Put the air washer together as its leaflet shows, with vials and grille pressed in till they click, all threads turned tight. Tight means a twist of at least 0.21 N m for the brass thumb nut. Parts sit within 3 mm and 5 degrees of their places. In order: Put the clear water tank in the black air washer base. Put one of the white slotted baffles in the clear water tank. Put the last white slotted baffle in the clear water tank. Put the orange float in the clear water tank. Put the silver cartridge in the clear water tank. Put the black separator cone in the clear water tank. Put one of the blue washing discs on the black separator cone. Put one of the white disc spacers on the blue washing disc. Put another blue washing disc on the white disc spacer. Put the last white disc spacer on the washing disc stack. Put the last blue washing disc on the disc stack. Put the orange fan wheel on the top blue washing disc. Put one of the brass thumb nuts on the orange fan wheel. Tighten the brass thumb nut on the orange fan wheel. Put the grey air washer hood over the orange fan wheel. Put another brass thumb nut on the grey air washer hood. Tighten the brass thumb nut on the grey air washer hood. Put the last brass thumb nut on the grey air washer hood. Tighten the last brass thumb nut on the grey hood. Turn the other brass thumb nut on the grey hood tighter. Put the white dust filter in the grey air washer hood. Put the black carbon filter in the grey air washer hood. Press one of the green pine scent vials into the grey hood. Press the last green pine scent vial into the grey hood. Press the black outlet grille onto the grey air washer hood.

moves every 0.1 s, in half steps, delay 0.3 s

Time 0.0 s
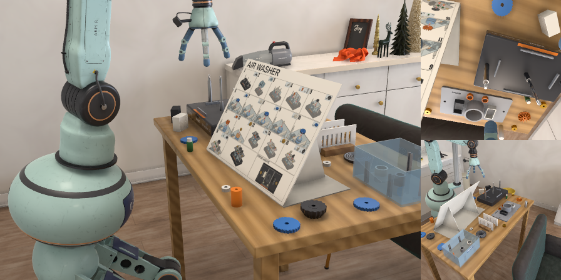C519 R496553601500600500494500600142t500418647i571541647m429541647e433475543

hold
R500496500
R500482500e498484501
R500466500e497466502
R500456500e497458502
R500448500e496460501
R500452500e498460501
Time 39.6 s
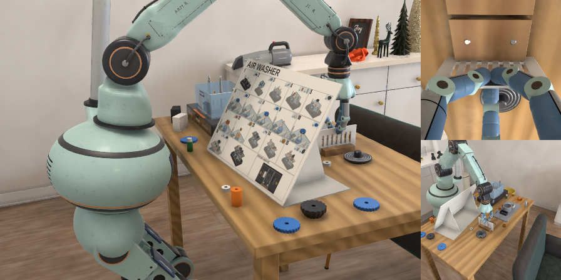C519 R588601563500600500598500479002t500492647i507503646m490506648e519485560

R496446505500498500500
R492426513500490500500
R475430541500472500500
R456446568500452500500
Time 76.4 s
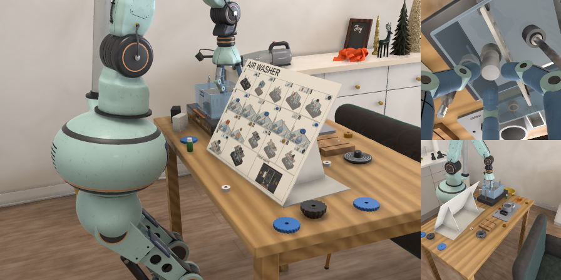C519 R512585626499600499563501578026t500479647i518510646m482511647e469455592

R502422499
R504404499
R508396497
R518394494
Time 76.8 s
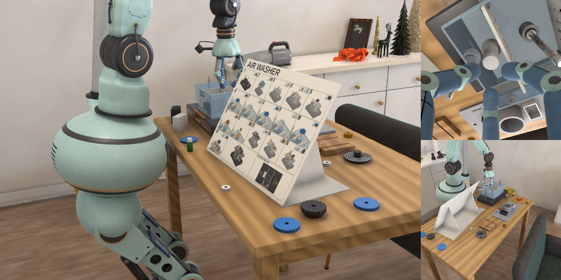C519 R513576626499600499563501578026t500479647i518511646m482511647e465453589

R532400489500498503500
R553422474500494503500
R568446457498492501500
R562470432497492500500
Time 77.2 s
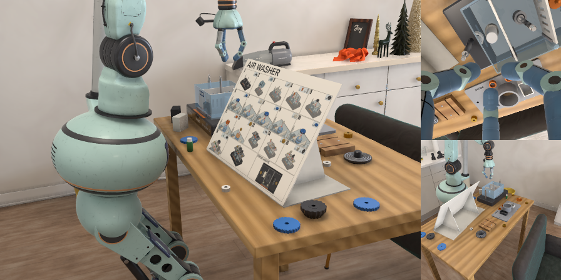C519 R515554625499600500563501578026t500479647i518511646m482511647e454450581

R549484409497492500500
R538490397500490500500
R529492394500490500500
R526494394499492498500
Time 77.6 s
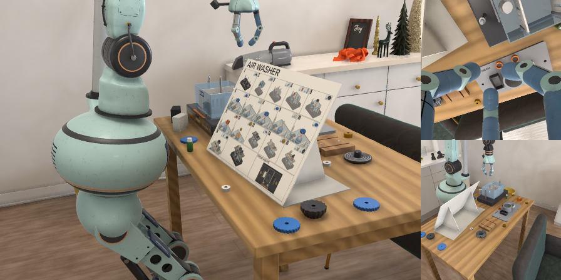C519 R528543613499600499558501581026t500479647i518511646m482511647e454450581

R523496391496492498500
R520496393497492500500
R519496391499490498500
R519498391499490498500
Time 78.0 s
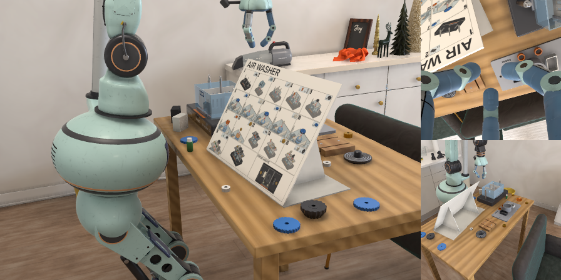C519 R534541590499600500552500585026t500479647i518511646m482511647e453450581

R518498390497492500500
R517498392497492500500
R516498391497492500500
R515498389497492500500
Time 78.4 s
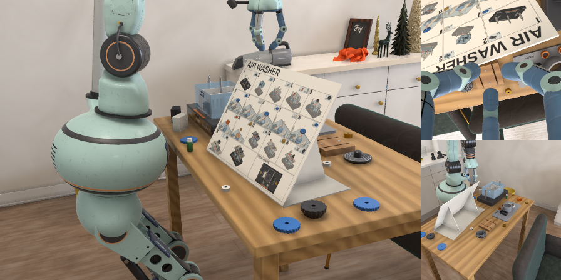C519 R538540567499600501546500589026t500479647i518511646m482511647e456451581

R516498391497490500500
R517498388497490500500
R515498389497492500500
R515498389497492500500
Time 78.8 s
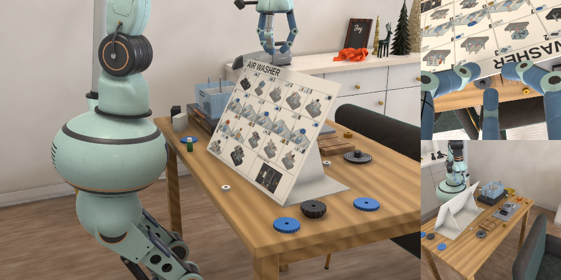C519 R541539544499600500541500591026t500479647i518511646m482511647e463452577

R515498392500492500500
R516500391500492500500
R517504392497490500500
R516510391497490500500
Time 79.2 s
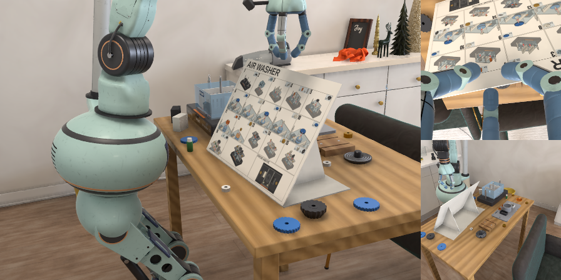C519 R544539520499600500534500594026t500479647i518511646m482511647e473455569

R516516394499490498500
R514528395499490498500
R513540400499490498500
R513558413497488500500
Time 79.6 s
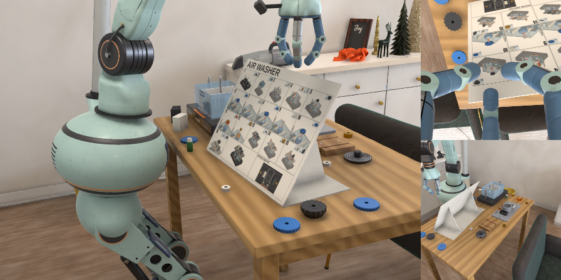C519 R548540494500600501526499596026t500479647i518511646m482511647e485464551

R512576429497488500500
R509592451499490498500
R504604472499490498500
R502608489497490500500
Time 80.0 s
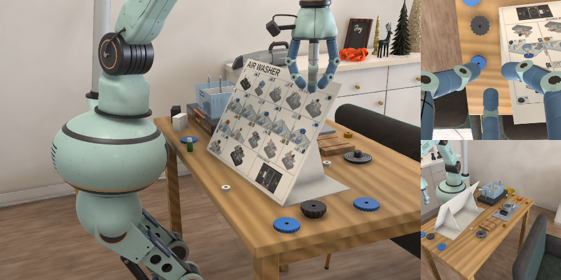C519 R550552474500600501518500598026t500479647i518511646m482511647e492475537

R502612499497490500500
R501608502500492500500
R501606502500492500500
R500598500499492498500
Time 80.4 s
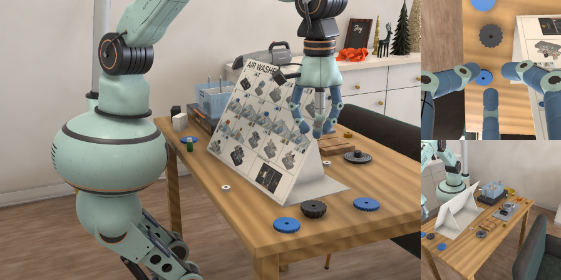C519 R551572470500600500511500599026t500479647i518511646m482511647e496481533

R498588501499492498500
R498564501
R501540502500498500500
R501518502
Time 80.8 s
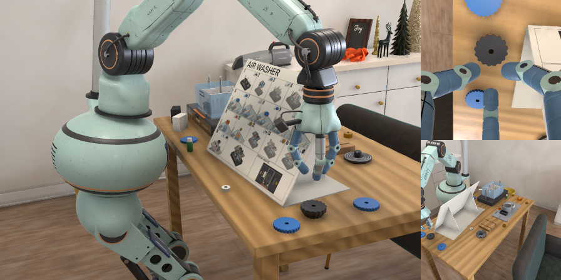C519 R551595471500600500505500600026t500479647i518511646m482511647e500489529

R500504500
hold
hold
R500512500t500494500i505503500m495503500
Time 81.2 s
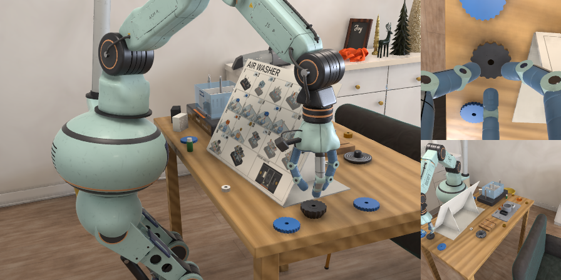C519 R551602471500600500504500600026t500479647i518511646m482511647e503494527

R500524500t500482500i516509500m484509500
R500534500t500481500i516509500m484509500
R500538500t500487500i512507500m488507500
R500536500
R498528501
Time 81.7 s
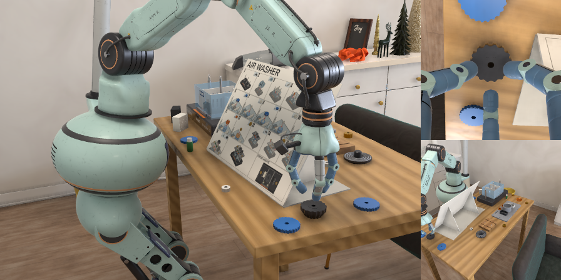C519 R551605471500600500504500600038t500472647i523513646m477513647e503495526

R500516500
hold
R500500500
hold
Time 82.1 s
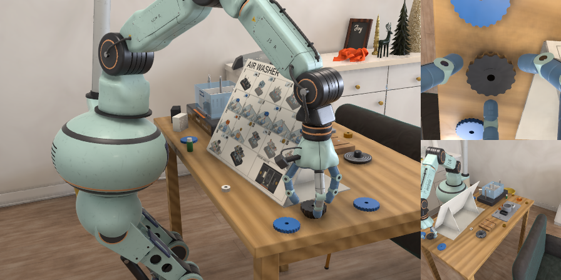C519 R551612471500600500504500600065t500459647i535520646m465520647e505499525

Rt500505500i496498500m504498500
hold
Rt500505500i496498500m504497500
Rt500505500i496498500m504497500
Rt500505500i496498500m504497500
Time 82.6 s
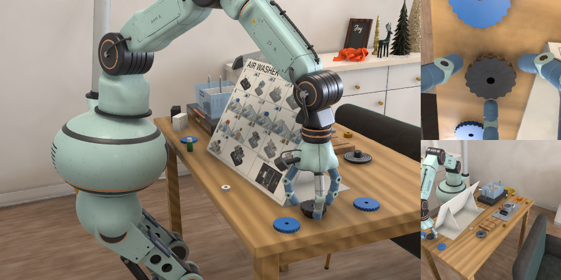C519 R551613471500600500504500600064t500460647i535520646m465520647e505499525

Rt500505500i496498500m505498500
Rt500501500i499499500m501500500
Rt500504499i496497499m505498499
Rt500507498i492495497m509495497
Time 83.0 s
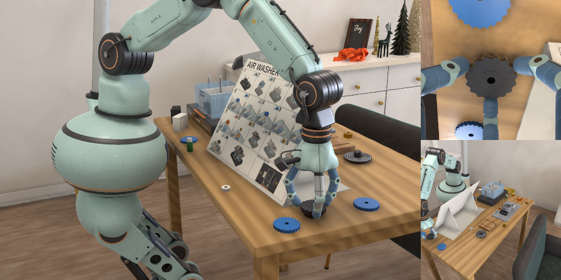C519 R551613471500600500504500600051t500467647i530517647m470517647e505499525

Ri491495497m509494497
R500498500
R500486500
R500470500
R500442500t500507498
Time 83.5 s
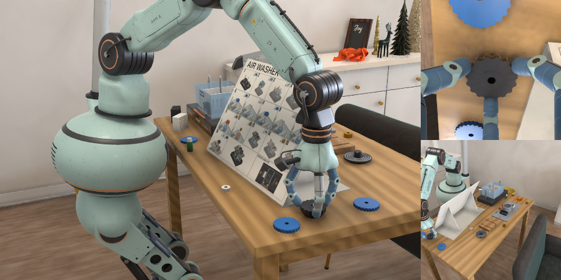C519 R551613471500600500504500600049t500468647i529517646m471516647e505499525

R500416500
R500400500500502500500
R500392500
R500390500500502500500
